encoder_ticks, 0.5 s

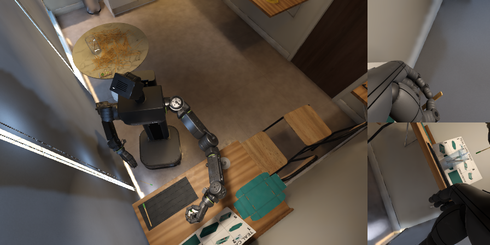R joints -45 24 0 135 -134 35 124, 301 -171 797, 45 4 -89, 56 77 32, 81, tips 13 -10 103, 18 89 104, 3 90 105, -11 90 102, -24 88 86. L joints 75 35 -44 55 112 -56 19, 700 183 1181, -2 -93 -37, -99 6 -10, 0, tips 15 -30 91, 16 -44 92, 5 -37 57, -8 -35 50, -18 -34 45. Torso joints 724. Base. Camera 676 181 2205, -42 5 -91, 13 99 0
1541,2326,2051,3590,521,2441,3458,81,13,-10,103,18,89,104,3,90,105,-11,90,102,-24,88,86,2901,2449,1549,2672,3327,1407,2266,0,15,-30,91,16,-44,92,5,-37,57,-8,-35,50,-18,-34,45,724,0,0,2048

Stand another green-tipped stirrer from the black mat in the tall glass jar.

1541,2326,2051,3590,522,2440,3458,81,13,-10,103,18,89,104,3,90,105,-11,90,102,-24,88,86,2891,2423,1619,2481,3392,1360,2209,1,15,-34,89,16,-41,91,5,-37,57,-8,-35,50,-18,-34,45,724,0,0,2048
